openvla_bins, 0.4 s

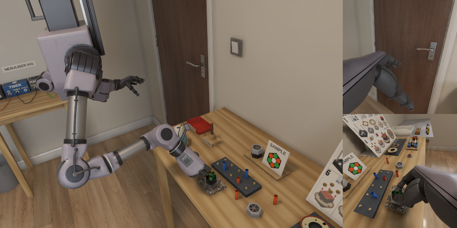R 134 207 937, 53 43 74, 48 57 -67, 0, tips 15 36 124, 21 55 125, 5 44 65, -12 42 58, -28 39 53. L -196 -166 1515, 82 44 36, -18 80 -58, 96, tips 15 12 123, 26 -105 124, 5 -106 125, -16 -106 122, -40 -102 103. Base. Camera 753, -10 -86 -50

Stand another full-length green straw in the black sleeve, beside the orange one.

131 135 132 128 128 128 0 128 128 128 128 128 128 128 128 128 128 128 128 128 128 128 128 128 128 128 128 128 255 128 128 128 128 128 128 128 128 128 128 128 128 128 128 128 128 128 128
